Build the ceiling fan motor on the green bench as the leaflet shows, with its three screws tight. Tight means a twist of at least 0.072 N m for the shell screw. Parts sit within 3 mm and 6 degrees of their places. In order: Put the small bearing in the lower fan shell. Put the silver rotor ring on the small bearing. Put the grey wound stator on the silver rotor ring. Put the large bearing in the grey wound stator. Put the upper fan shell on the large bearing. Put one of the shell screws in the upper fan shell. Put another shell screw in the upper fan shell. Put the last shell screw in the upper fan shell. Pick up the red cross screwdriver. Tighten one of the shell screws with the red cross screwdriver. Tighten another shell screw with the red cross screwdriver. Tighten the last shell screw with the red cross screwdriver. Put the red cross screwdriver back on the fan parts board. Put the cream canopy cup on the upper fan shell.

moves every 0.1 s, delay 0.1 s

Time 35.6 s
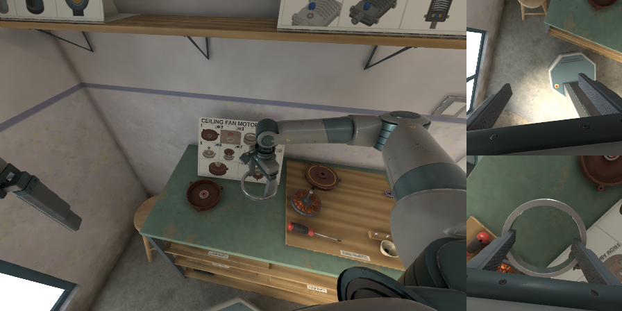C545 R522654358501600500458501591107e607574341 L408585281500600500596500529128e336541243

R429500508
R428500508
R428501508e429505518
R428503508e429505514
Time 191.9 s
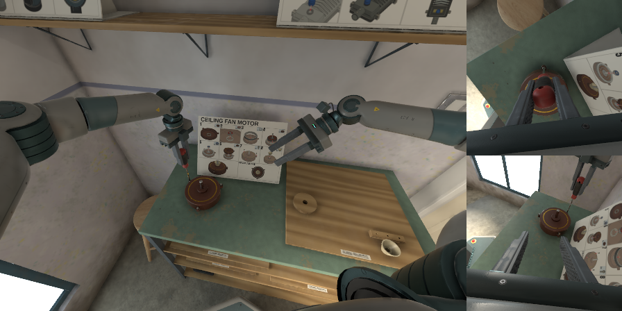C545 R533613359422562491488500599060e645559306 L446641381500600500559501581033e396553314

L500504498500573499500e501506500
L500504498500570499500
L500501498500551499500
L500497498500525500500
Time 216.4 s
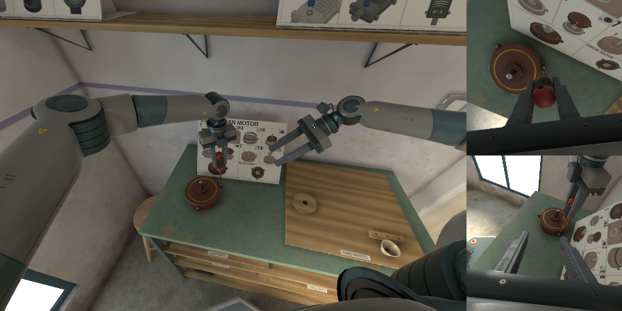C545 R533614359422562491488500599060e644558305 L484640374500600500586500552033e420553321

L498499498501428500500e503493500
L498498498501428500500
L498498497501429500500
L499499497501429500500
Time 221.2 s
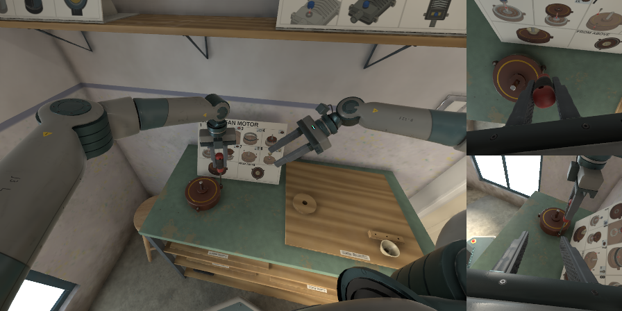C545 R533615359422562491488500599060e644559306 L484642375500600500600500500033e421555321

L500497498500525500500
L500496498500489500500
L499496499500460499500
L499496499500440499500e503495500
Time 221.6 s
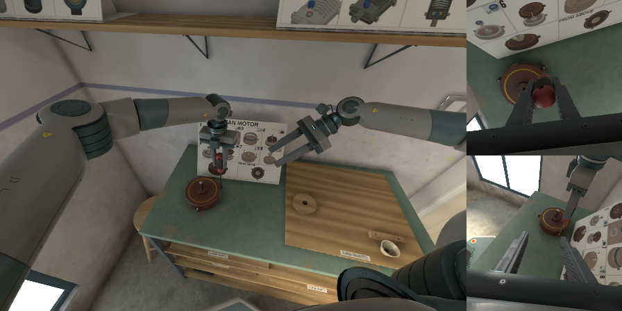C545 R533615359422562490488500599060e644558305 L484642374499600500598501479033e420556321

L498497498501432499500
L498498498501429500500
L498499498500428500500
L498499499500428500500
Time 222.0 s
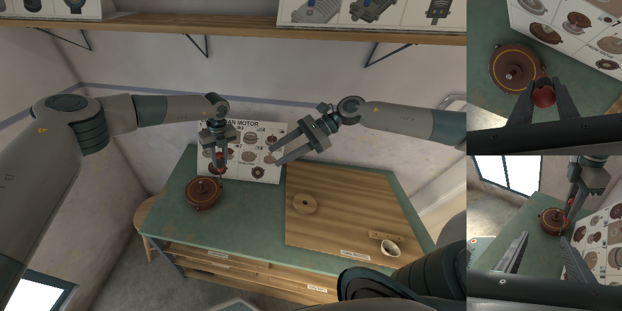C545 R533614359422562491488500599060e644558305 L484640374500600500586500551033e420553321

L497499499500428500500
L498499498501428500500
L498499497501428500500
L499498497501429500500e504492500
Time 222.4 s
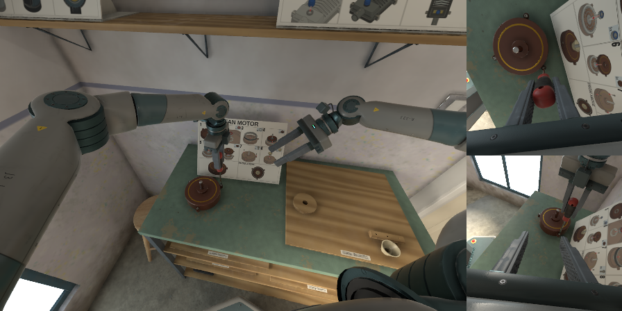C545 R533614359422562491488500599060e644558305 L484640374500600500521500598033e420552321

L499499497500429500500
L499499497500429500500
L499499497501428500500
L499498497501428500500
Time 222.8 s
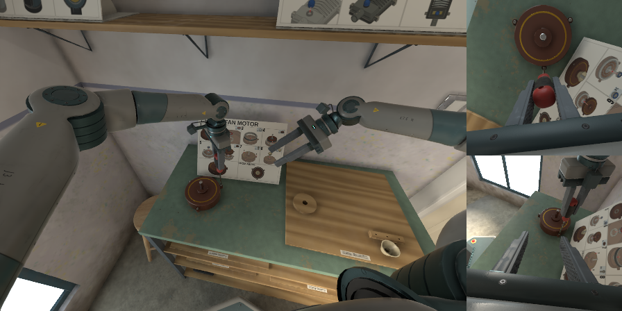C545 R533614359422562491488500599060e644558305 L483641374500600500444500583033e421549321

L500498497501428500500
L500498497500428500500e509493501
L500499497500428500500
L500499498500428500500
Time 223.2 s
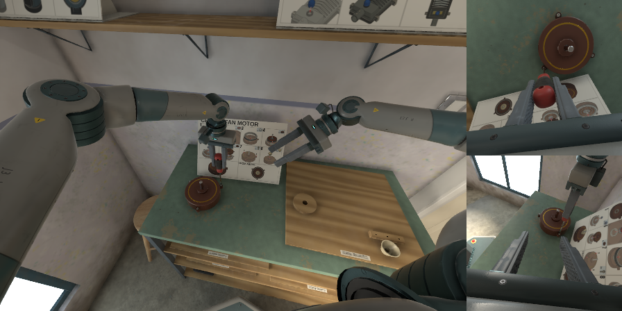C545 R533614359422562491488500599060e644558305 L484641373499600500401499516033e422547321

L500499498501428500500
L501499499501428500500
L501498499501429500500e512491501
L500498499500429500500
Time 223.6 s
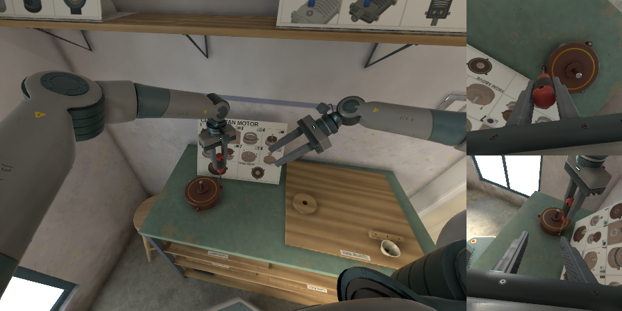C545 R533614359422562491488500599060e644558305 L484641373499600500421499439033e424543321

L501499499500432500500
L500502498500451500500
L499505499500473500500
L499505498500490500500
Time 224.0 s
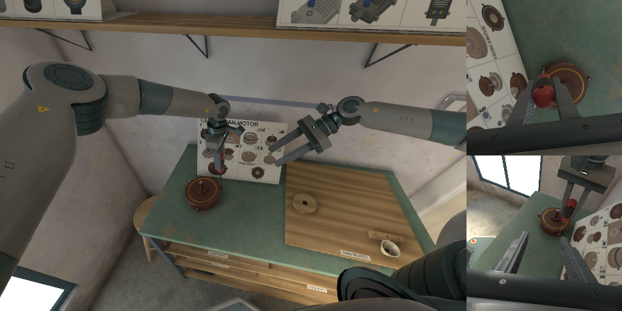C545 R533614359422562491488500599060e644558305 L484641374499600500478499402033e426540320

L499504498
hold
hold
L499504498500523500500
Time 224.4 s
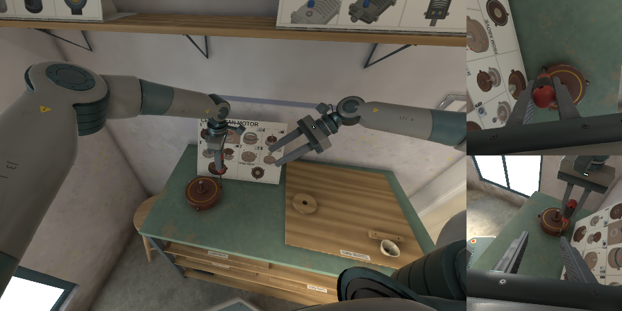C545 R533614359422562491488500599060e644558306 L484641374499600500483500401033e427540321

L499504498500545500500
L498504497500564500500
L498504498499570499500
L497504498499572499500
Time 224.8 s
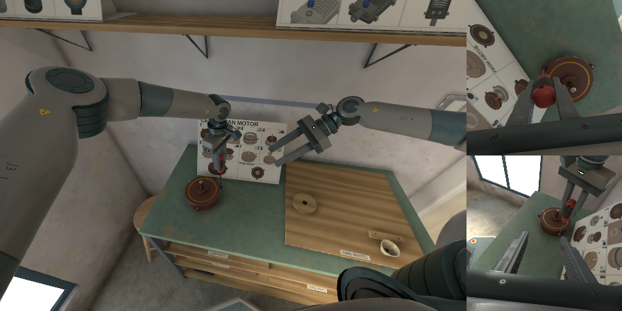C545 R533614359422562491488500599060e644558306 L484641374499600500432499427033e425543321

L497504499499573499500
L498504499500573499500e496513501
L498504499500573500500
L498504499500573500500
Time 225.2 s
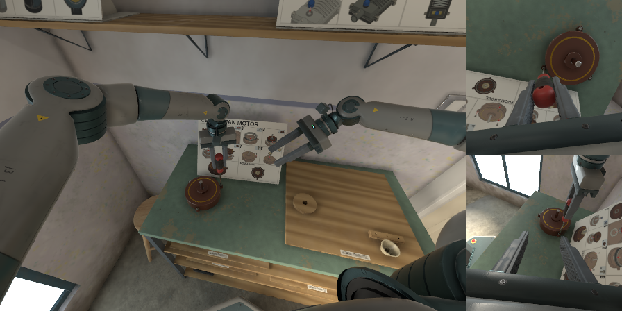C545 R533614359422562491488500599060e644558306 L484641374499600500400499499033e423545321

L499504499500573500500
L498504500499573499500
L498504500499573499500
L499504500499573499500
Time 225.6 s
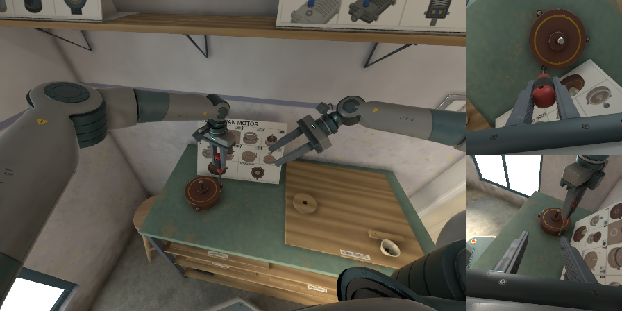C545 R533614359422562491488500599060e644558306 L483641374499600500423499564033e422548321

L499504500500573499500
L500504499500573499500
L500504500500573499500
L500504499500573499500
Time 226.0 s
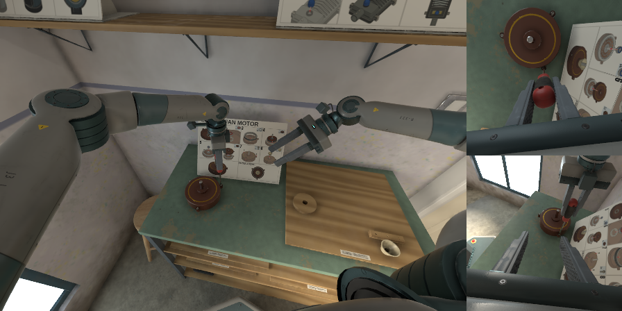C545 R533614359422562491488500599060e644558306 L483641375499600500494500600033e421551321

L501504499500573499500e502508501
L501504499500573499500e502509501
L501504499499573500500e503509500
L501504499499573500500e504511501
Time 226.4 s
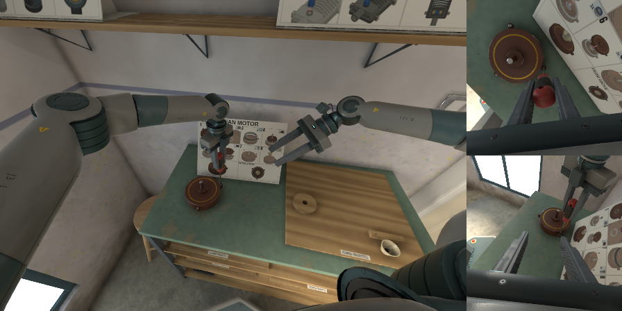C545 R533614359422562491488500599060e644558306 L484641375500600500568500573033e421552321

L501504498499573499500
L501504497500573499500
L501504497500570499500
L500501497500551499500
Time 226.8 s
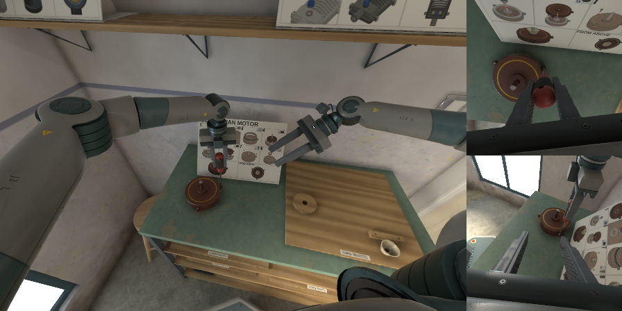C545 R533614359422562491488500599060e644558306 L484642375499600500600501500033e421555321

L500497498500525499500
L499496498500489499500
L499496499500460500500
L499497499500440500500
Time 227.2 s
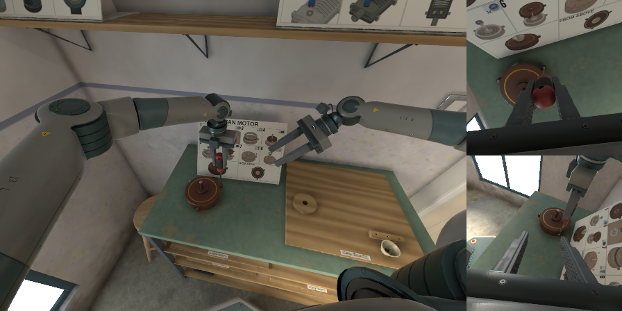C545 R533614359422562490488500599060e644558305 L484641374500600500598500479033e420555321

L499498498500432500500e504495500
L498499498501429500500
L498499498501429500500
L498499499501428500500
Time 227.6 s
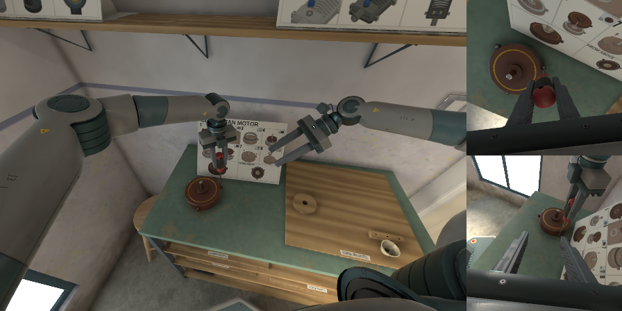C545 R533614359422562491488500599060e644558305 L484641374500600500586500551033e421553321

L498498498501428499500
L498498498501428499500
L498498498501428500500
L498499497500428500500e507492501
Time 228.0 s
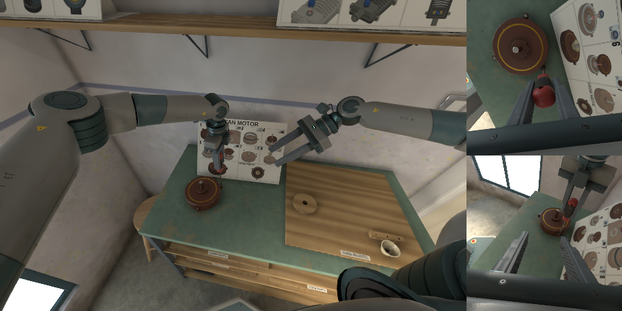C545 R533614359422562491488500599060e644558305 L484641374500600500521500598033e420552321

L499499497500428500500
L499499497500429500500
L500498497501429500500
L499499497501429500500
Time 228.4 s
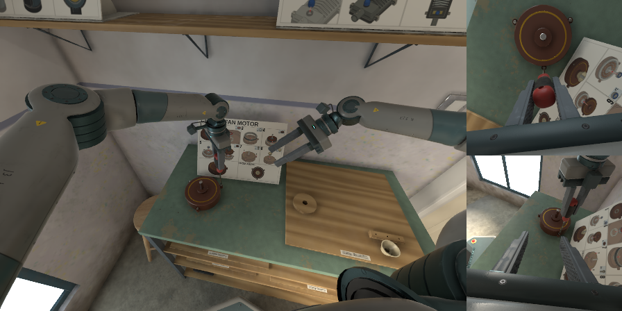C545 R533614359422562491488500599060e644558305 L483641374499600500444500583033e421548321

L500499497501428500500
L500499497501428500500
L500498498500428500500
L500498498500428500500
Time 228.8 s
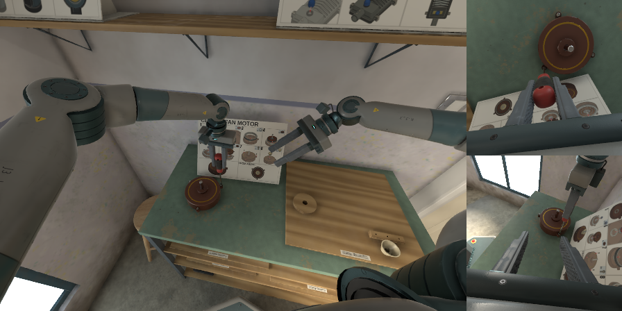C545 R533614359422562491488500599060e644558305 L484641374499600500401499516033e422546321

L500499498500428500500
L501498498501428500500e511491501
L500498498501428500500
L501498498501429500500
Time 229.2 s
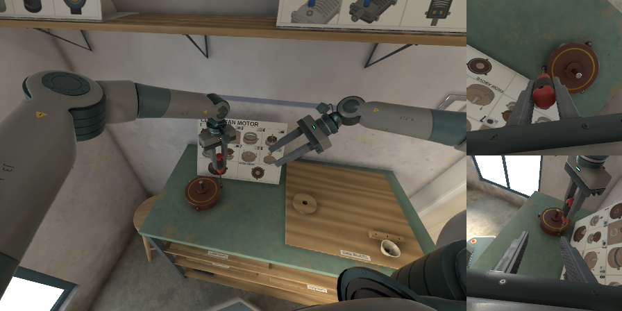C545 R533614359422562491488500599060e644558305 L484641373499600500421499439033e424543320

L500500499500432500500
L500502499500451500500
L499506499
L500506498500490500500
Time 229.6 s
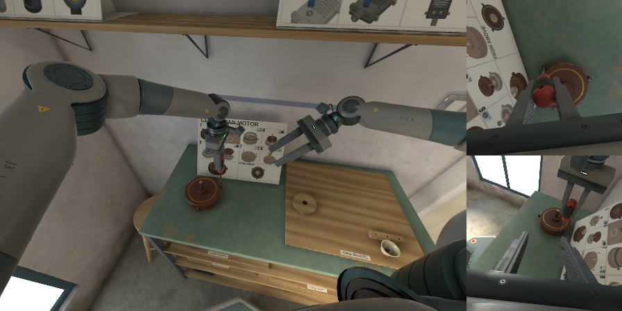C545 R533614359422562491488500599060e644558305 L484641374499600500478500402033e426540320

hold
hold
hold
L499504498499523500500
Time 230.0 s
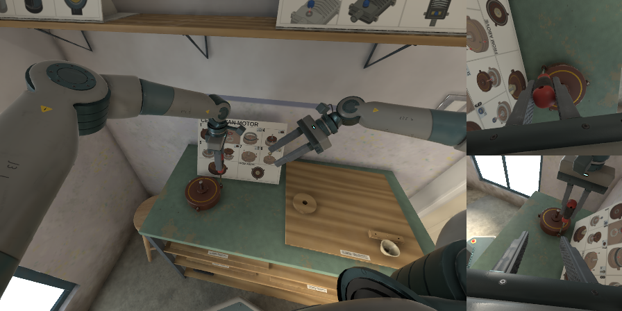C545 R533614359422562491488500599060e644558306 L484642374499600500483500401033e427540321

L498504498499546500500
L498504497500564499500
L497504497500570499500
L497504498500572499500e494513501
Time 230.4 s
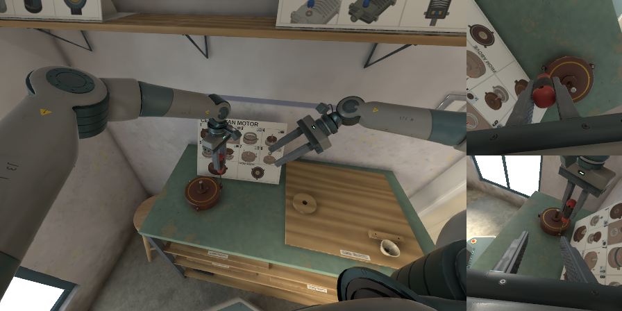C545 R533614359422562491488500599060e644558306 L484642374499600500440499420033e426542321

L498504499499573499500
L498504499499573500500
L499504499500573500500
L498504499500573500500
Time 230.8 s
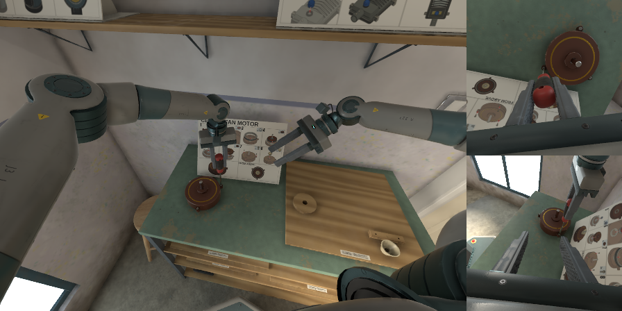C545 R533614359422562491488500599060e644558306 L484642374499600500401499488033e424544321

L498504499500573499500
L498504500499573499500
L498504500499573499500
L499504500499573499500
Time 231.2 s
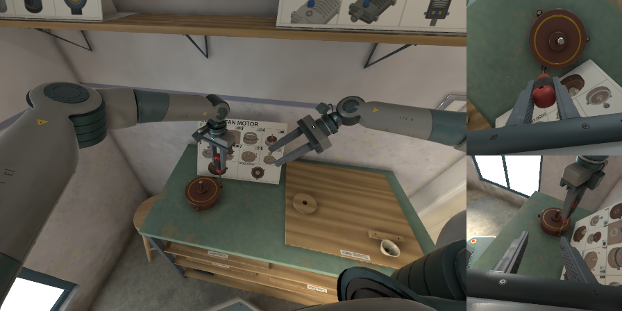C545 R533614359422562491488500599060e644558306 L483642374499600500430499572033e422549321

L500504500500573499500
L500504500500573499500
L500504499500573499500e501509501
L500504499500573499500e501509501
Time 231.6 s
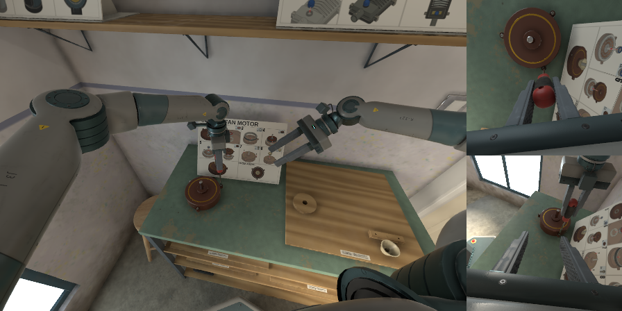C545 R533614359422562491488500599060e644558306 L483642375499600500494500600033e421551321

L501504499500573499500
L501504499500573499500
L501504499499573499500
L501504498499573499500
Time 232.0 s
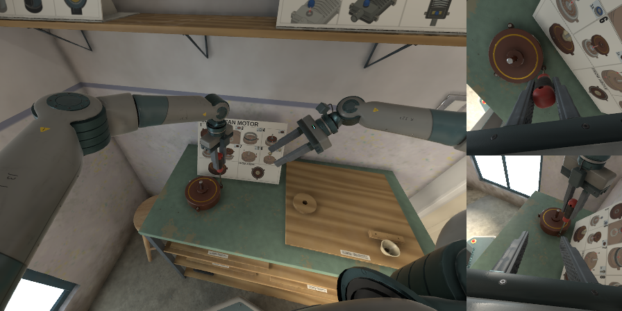C545 R533614359422562491488500599060e644558306 L484642375500600500568500573033e421552321

L501504498500573499500
L501505497500573499500
L501504497500570499500
L501501498500551500500
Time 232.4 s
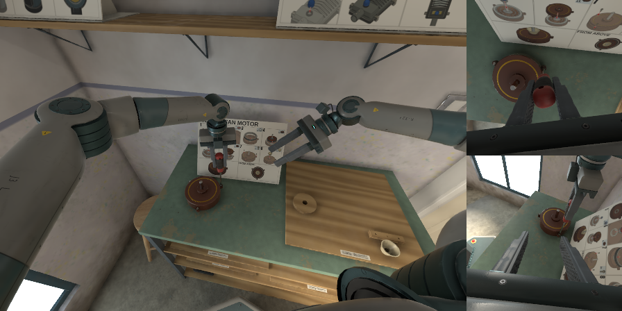C545 R533614359422562491488500599060e644558306 L484642375500600500600500500033e420555321

L500497498500525500500
L500497498500489499500
L499497499500460499500e502496500
L499497499500440499500
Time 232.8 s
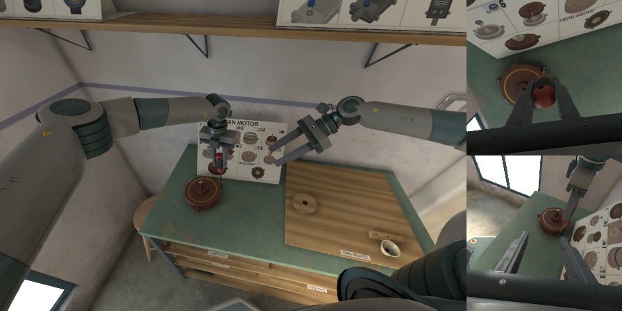C545 R533614359422562490488500599060e644558305 L484641374499600500598500479033e420555321

L499497498501432499500
L499497498501429500500
L498498498500429500500
L497499499500428499500
